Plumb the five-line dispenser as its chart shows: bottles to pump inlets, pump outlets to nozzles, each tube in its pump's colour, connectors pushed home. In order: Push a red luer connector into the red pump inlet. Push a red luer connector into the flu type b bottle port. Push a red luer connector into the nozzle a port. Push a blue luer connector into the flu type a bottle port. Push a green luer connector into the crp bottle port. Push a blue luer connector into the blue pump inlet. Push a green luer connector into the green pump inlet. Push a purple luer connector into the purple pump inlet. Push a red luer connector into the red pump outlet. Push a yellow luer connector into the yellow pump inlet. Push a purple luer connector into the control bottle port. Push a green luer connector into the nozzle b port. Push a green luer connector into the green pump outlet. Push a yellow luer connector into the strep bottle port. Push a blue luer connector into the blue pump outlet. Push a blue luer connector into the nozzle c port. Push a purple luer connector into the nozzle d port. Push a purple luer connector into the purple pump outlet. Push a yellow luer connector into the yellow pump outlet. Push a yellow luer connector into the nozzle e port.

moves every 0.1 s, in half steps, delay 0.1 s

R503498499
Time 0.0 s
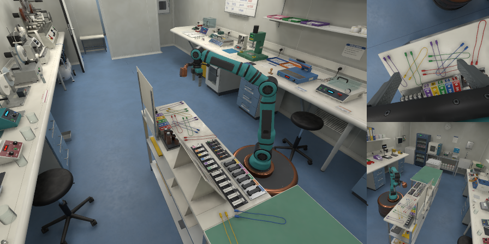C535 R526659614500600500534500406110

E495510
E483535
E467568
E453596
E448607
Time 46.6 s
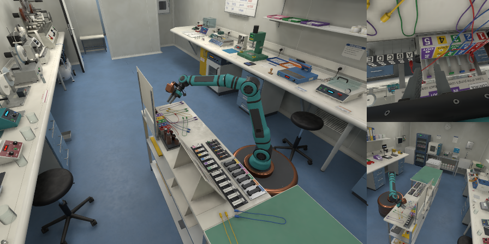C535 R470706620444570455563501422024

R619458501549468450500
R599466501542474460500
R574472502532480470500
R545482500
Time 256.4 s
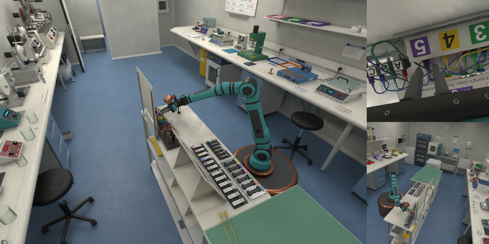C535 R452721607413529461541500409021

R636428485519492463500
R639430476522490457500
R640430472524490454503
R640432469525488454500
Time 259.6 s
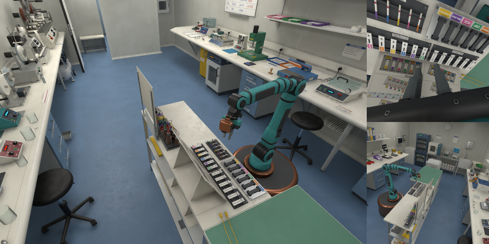C535 R566689479481594473584501445024

R572494355506484494500
R572494356506484494500
R573494354506484494500
R570496354506484494500
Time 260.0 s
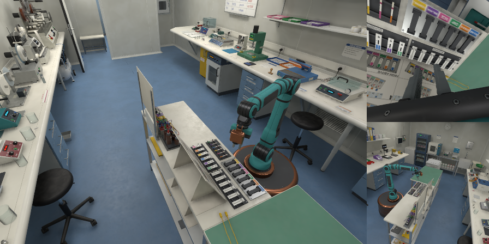C535 R576689457486596475588501452024

R564498351508482494500
R553504348513480494500
R538510347516476492500
R517518346520470491500
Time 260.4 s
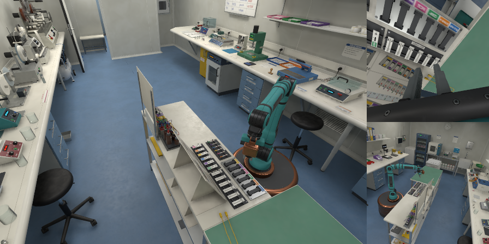C535 R586689435490597479592501460024

R496528348524466490500
R471536355528462490500
R451546362533460492500
R431554377535458493500
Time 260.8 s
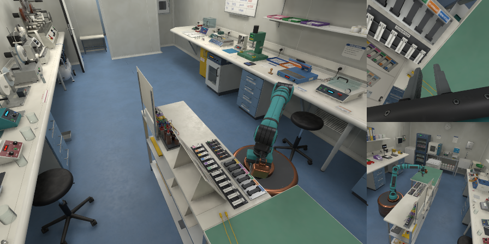C535 R586692412497599490597501475024

R417564392538458495500
R405576412536460497500
R398588434536462499500
R397594459532468501500
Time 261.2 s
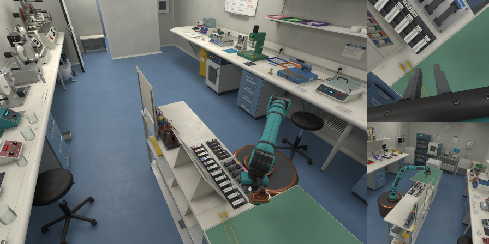C535 R575702394500600510600500498024

R400594479528472503500
R416582496522480504500
R437564505516486504500
R463540507
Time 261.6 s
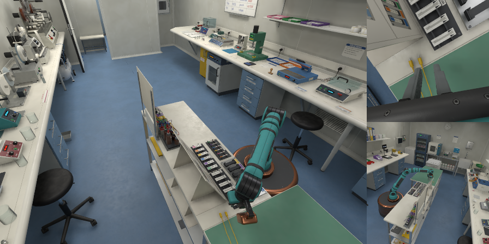C535 R559716388497597525599500514024

R481518505
hold
hold
hold
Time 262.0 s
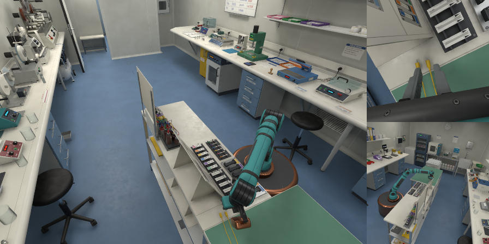C535 R554721389495596529599500517024

hold
hold
hold
R499498504
R499498506
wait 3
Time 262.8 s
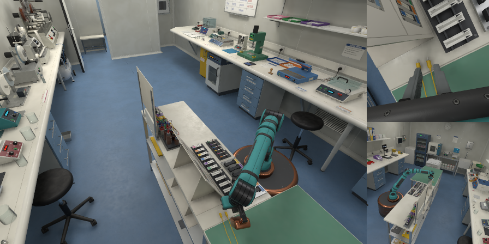C535 R554722389495596529599500517024

R502496502
hold
R502500502
R502524502
R502550502500498500500
R500576500
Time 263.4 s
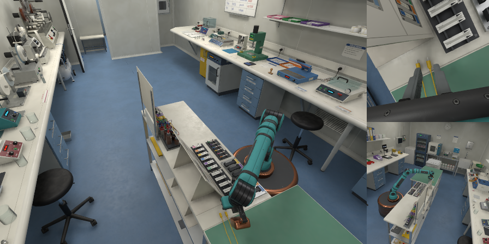C535 R554723389495596529599500517024

R500586500500496500500
R500576500
R502558502
R502532502
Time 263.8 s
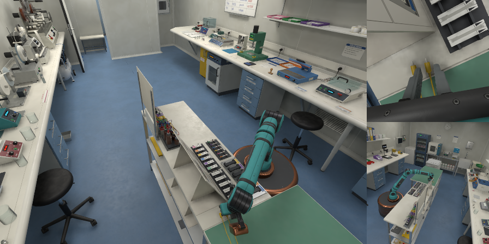C535 R554736389494595529598500519024

hold
hold
hold
R502498502498500500476
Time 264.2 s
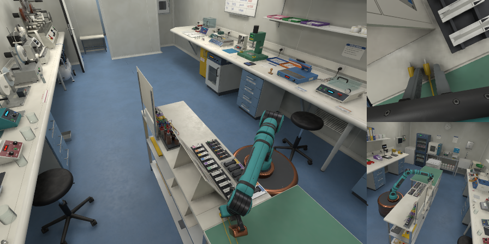C535 R554739389494596529598500519024

hold
hold
R502496502500500500500
hold
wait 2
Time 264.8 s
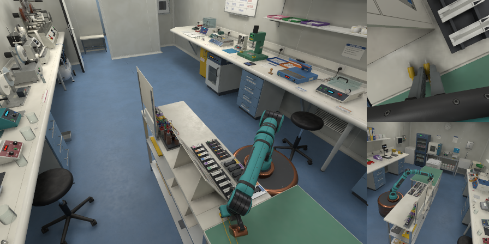C535 R554739389494596529598500519010

R500476502
R500452502
R502416500494504499500
R506386499488510498500
R513364494474522497500
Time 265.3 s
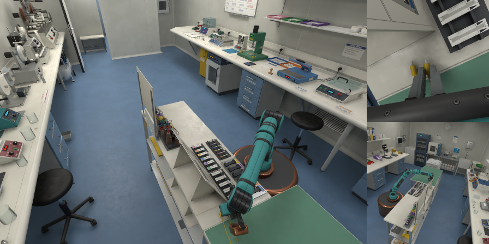C535 R554734389495596528598500519010

R518350491464530496500
R522344489454538497500
R523340486450540499500
R525342485448542501500
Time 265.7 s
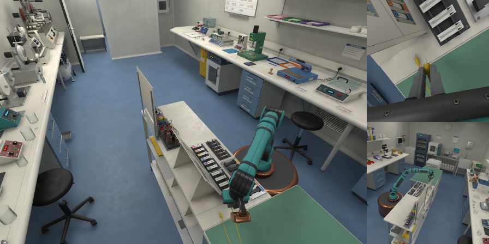C535 R556713387499599513600500505010

R524340486448542504500
R523340486450542507500
R523340487453540510500
R522340488457540512500
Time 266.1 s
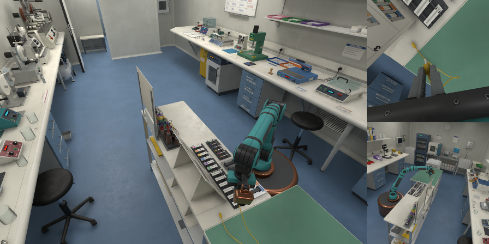C535 R559689384497599487598500482010

R521340487460538514500
R519340488462538513500
R519340489463538515500
R521340489466536516500
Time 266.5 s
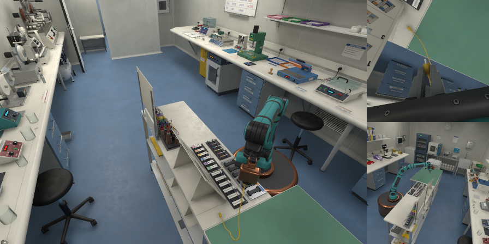C535 R563665382486594468592501462010

R522338490467536520500
R521340489470536521500
R519342489470536520500
R518344488473534521500
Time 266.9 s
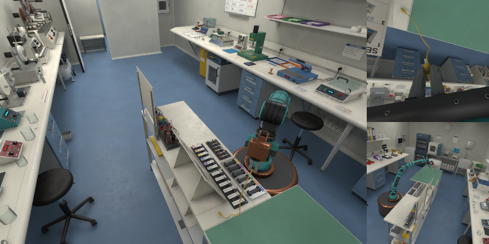C535 R565640380470585456583500444010

R517352490476532521500
R515374493481528518500
R512402495485522516500
R507438499
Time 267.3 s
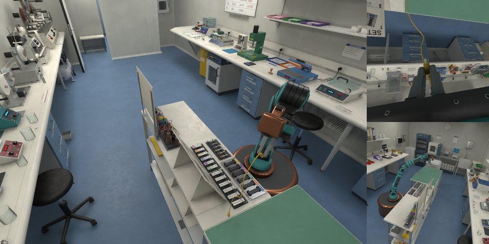C535 R568618378454575452572500431010

hold
hold
hold
hold
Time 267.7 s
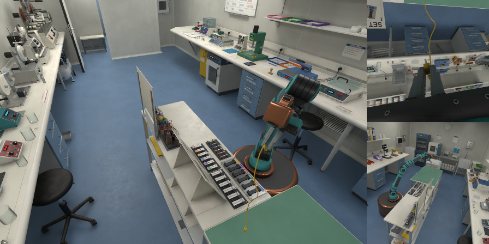C535 R569610377448571452568500427010

hold
hold
hold
hold
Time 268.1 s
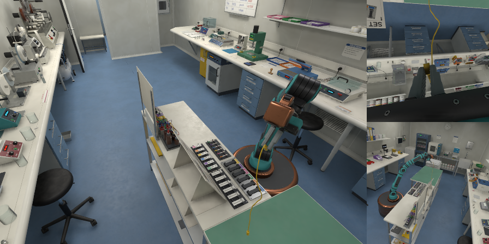C535 R569610377448571452568501427010

hold
R508496512
R512496522
R519496539
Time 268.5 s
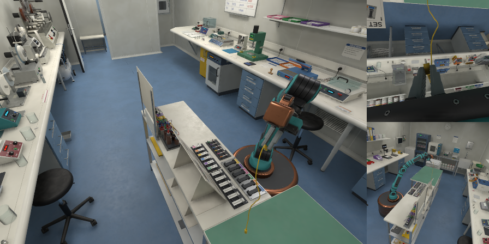C535 R569611377448571452568501427010

R525496553499502499500
R530498565
R535496581
R537496596500502500500
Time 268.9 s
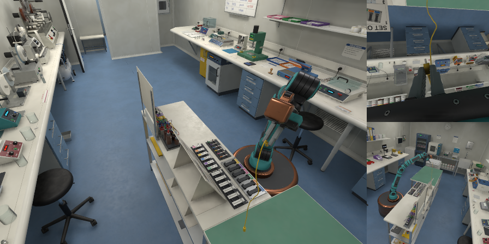C535 R572610384448571452567500426010

R537496611500504500500
R535498629
R532498644500506500500
R526498661500506500500
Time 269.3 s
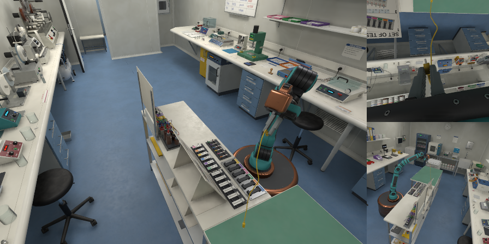C535 R577610399447571453566500425010

R517496675500506500500
R504498683500506500500
R494498686501506498500
R481498688503508500500
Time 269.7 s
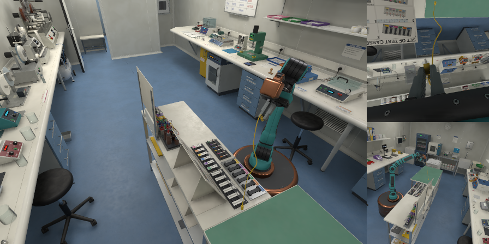C535 R580610424446570454564499423010

R471498686503508500500
R461498685502508501500
R454498680502508501500
R448498675502508501500
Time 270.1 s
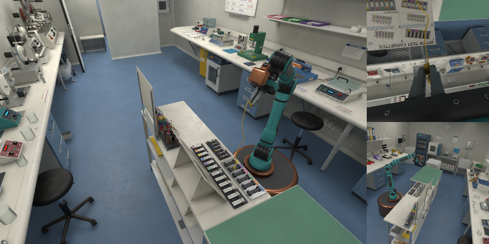C535 R576610453444571456562500421010

R442496667502508501500
R439496662500508500500
R435498656500508500500
R436498653502508501500
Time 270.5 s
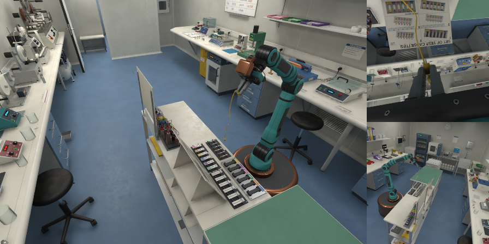C535 R567610479443571458559499419010

R434496652502508501500
R435496649502508501500
R433496651502508501500
R433498650502508501500
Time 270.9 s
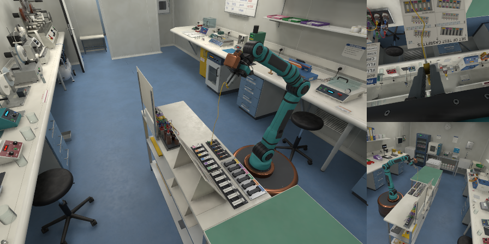C535 R557610502442571460556499417010

R431498656502508501500
R430498660
R428498665502508501500
R425498670502508501500
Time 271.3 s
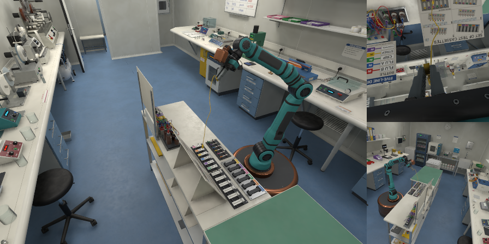C535 R547610525440570462553499415010

R422498673502508501500
R423498675503508499500
R423498675501508498500
R423498675501508498500
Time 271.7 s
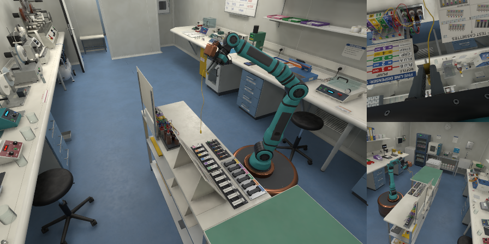C535 R535610551439570464550500414010

R424498673500508500500
R424498672502508501500
R427498665502508501500
R432498656502508501500
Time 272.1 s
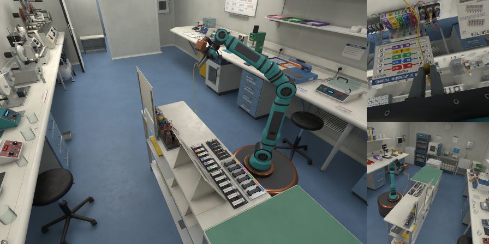C535 R524610577438571466547499412010

R436498643
R442498630500506500500
R449498613
R456498601500504500500
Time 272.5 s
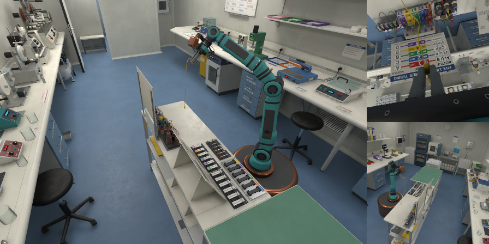C535 R513610600437571469544500410010

R465498583501504503500
R471498571
R478498556
R482498544500502500500
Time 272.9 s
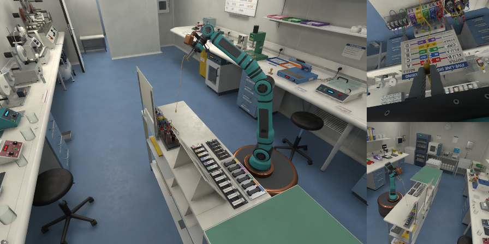C535 R506610615436571470542500409010

R489498530
hold
hold
hold
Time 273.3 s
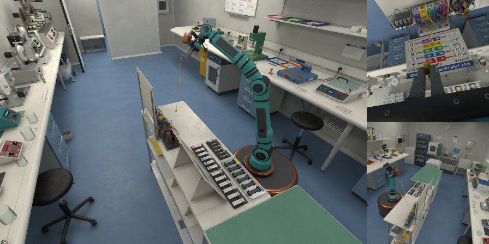C535 R504610621436571471541500409010

hold
hold
hold
R504498495
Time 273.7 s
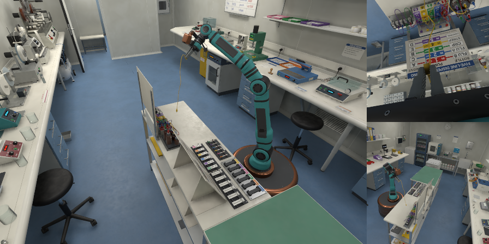C535 R504610621436571471541500409010

hold
R505496494
hold
hold
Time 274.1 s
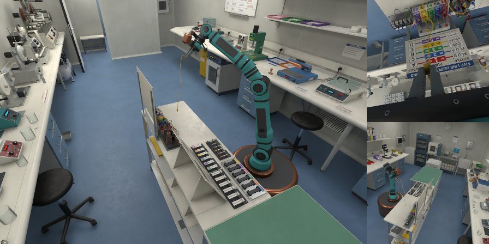C535 R504610621436571471541500409010

hold
hold
hold
hold
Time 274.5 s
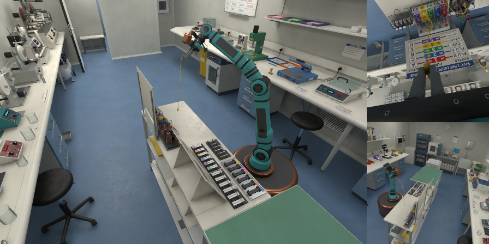C535 R504610620436571471541500409010

hold
hold
R503524499
R503554499
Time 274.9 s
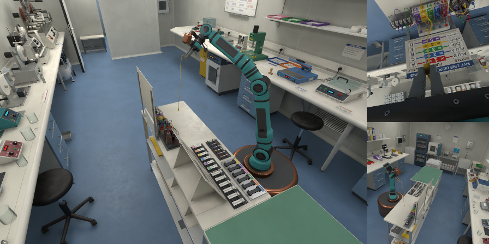C535 R504610620436571471541500409010

R503594499
R502622496
R498640495
R491650491
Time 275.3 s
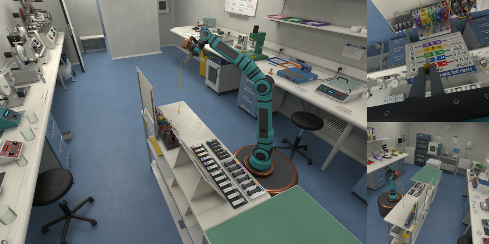C535 R504622621435570470541500409010

R482652487
R472648483
R460646478
R451642473
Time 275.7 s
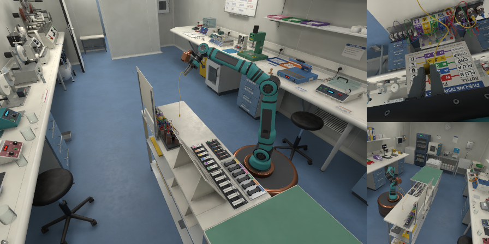C535 R501645619435570470541499409010

R444638468503500499500
R440636467503500497500
R438634463
R436634462502500496500
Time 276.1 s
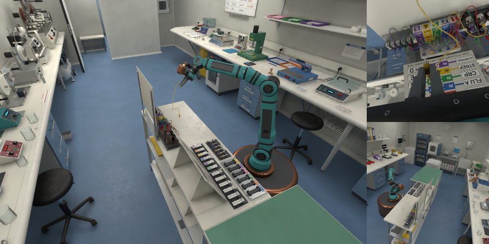C535 R492667615436571471541500409010

R434634462
R435632460
R429626457498500504500
R422622454495500511500
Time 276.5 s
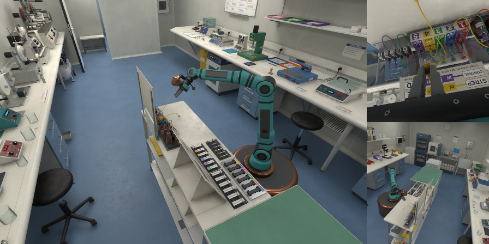C535 R482689609437572471541500409010

R409608448489500526500
R399594446482500540500
R398572445477500551500
R402552449474502556500
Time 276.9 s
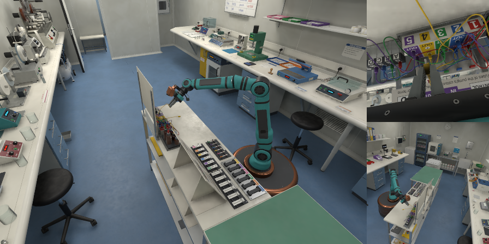C535 R468707602431565468542500409010

R416532457477502555500
R432518466480502548500
R455506479486502535500
hold
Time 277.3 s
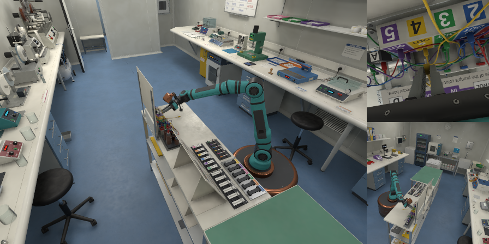C535 R453714594416539462542500409010

hold
hold
hold
hold
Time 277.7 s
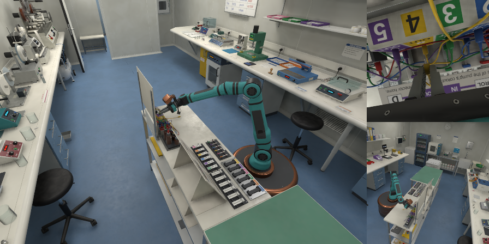C535 R450715593413530461541500409010

hold
hold
hold
hold
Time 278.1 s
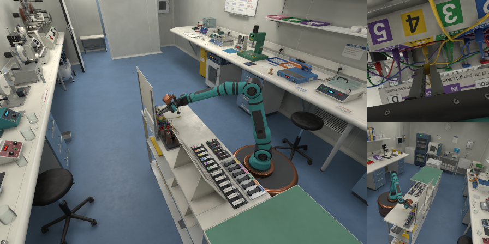C535 R450715593413530461541500409010

hold
hold
R506506501
R512514503499500502500
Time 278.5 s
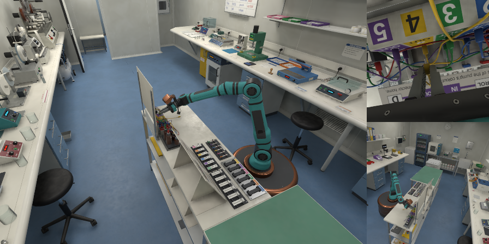C535 R450715593413530461541500409010

R514524504
R514528504
R510526502
R508520501
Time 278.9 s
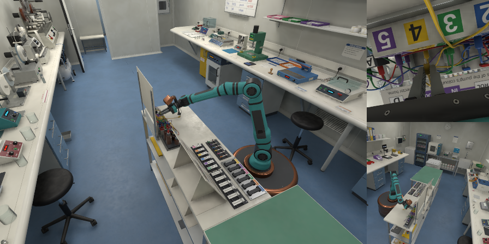C535 R452718594413529461541500409010

R504512500
hold
hold
hold
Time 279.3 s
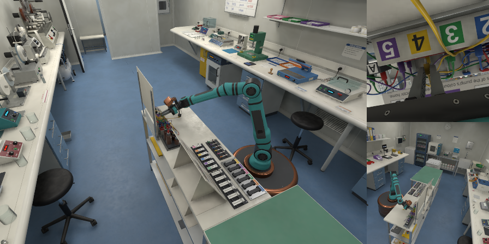C535 R452721594413529461541500409010

hold
R503502499
R503506499
R503512499
